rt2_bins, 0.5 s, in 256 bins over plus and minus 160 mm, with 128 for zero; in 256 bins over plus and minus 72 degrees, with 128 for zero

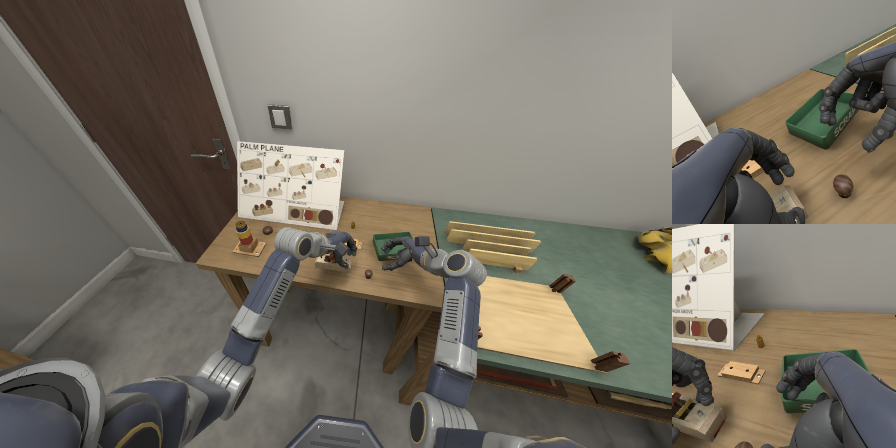R 566 -101 72, 6 68 -73, 100 -8 1, 55, tips 15 12 124, 24 81 125, 7 81 125, -10 41 66, -21 38 59. L 552 16 71, 1 -37 -93, -94 31 -14, 32, tips 16 -24 124, 23 -70 126, 6 -70 125, -10 -40 62, -22 -40 57. Base. Head 6 43. Camera 116 9 625, 73 8 -68, 11 -99 0

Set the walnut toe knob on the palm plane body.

0 130 98 136 126 129 128 110 128 128 128 128 128 128 128 128 128 128 128 128 128 128 128 117 78 125 162 131 150 155 128 128 128 128 128 128 128 128 128 128 128 130 129 128 129 128 128 128 128 128
